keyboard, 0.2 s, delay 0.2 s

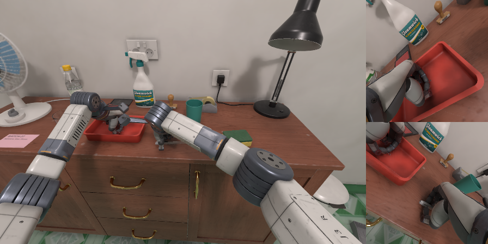R -77 411 449, -1 100 0, 0 0 100, 5, tips 17 29 106, 19 55 108, 6 44 74, -10 40 66, -22 39 60. L -263 408 521, -1 100 0, -8 0 -100, 0, tips 18 -37 105, 19 -52 106, 6 -43 72, -10 -40 64, -21 -39 58. Camera 406, 0 56 83, 100 0 0

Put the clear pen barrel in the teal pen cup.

R> x5 thumb 1 4 -1 index 1 -1 -1 middle 0 0 -3 ring 0 0 -2 little 0 0 -3 L> middle 0 0 -1 ring 0 0 -2 little 0 0 -1
